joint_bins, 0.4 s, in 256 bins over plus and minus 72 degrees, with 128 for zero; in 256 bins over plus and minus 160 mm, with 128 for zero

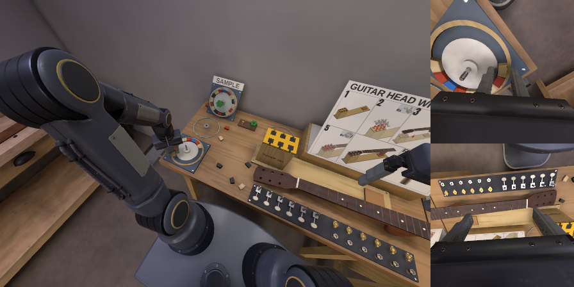R joints -21 -12 -6 98 -21 99 13, 297 -266 323, 0 0 -100, 0 100 0, 110. L joints 8 7 -25 127 -23 38 29, 291 373 41, 1 0 -100, -70 71 0, 30. Torso joints 506. Base. Camera 36 32 649, 51 25 -82, 44 -90 0

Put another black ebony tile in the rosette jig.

128 128 128 128 128 128 128 255 114 117 141 132 125 141 121 81 128 128 128 128
